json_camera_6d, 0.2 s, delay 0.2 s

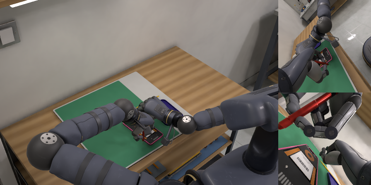R 3 76 1368, -53 9 85, -63 -70 -32, 0, tips 35 65 102, 21 42 64, 5 40 64, -10 38 59, -22 38 55. L 11 170 1244, -12 75 65, -73 38 -57, 0, tips 18 -37 106, 19 -57 108, 6 -44 65, -10 -42 58, -21 -41 53. Base. Camera 1796, 2 -75 -66
{"right": {"position": [0.003, 0.076, 1.368], "rotation": [-0.568, 0.705, -0.426, -0.634, -0.704, -0.320], "gripper": 0.000, "thumb": [0.035, 0.065, 0.102], "index": [0.021, 0.042, 0.064], "middle": [0.005, 0.040, 0.064], "ring": [-0.010, 0.038, 0.059], "little": [-0.022, 0.038, 0.055]}, "left": {"position": [0.011, 0.170, 1.244], "rotation": [0.678, 0.537, -0.502, -0.726, 0.380, -0.573], "gripper": 0.000, "thumb": [0.018, -0.037, 0.106], "index": [0.019, -0.057, 0.108], "middle": [0.006, -0.044, 0.065], "ring": [-0.010, -0.042, 0.058], "little": [-0.021, -0.041, 0.053]}, "base": [0.000, 0.000, 0.000]}

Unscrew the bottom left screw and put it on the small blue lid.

{"right": {"position": [0.003, 0.075, 1.368], "rotation": [-0.568, 0.704, -0.426, -0.633, -0.704, -0.320], "gripper": 0.000, "thumb": [0.034, 0.065, 0.102], "index": [0.021, 0.042, 0.065], "middle": [0.005, 0.040, 0.064], "ring": [-0.010, 0.038, 0.059], "little": [-0.022, 0.037, 0.055]}, "left": {"position": [0.011, 0.174, 1.249], "rotation": [0.678, 0.536, -0.502, -0.726, 0.381, -0.573], "gripper": 0.000, "thumb": [0.018, -0.040, 0.105], "index": [0.019, -0.054, 0.106], "middle": [0.006, -0.044, 0.067], "ring": [-0.010, -0.041, 0.060], "little": [-0.021, -0.041, 0.054]}, "base": [0.000, 0.000, 0.000]}
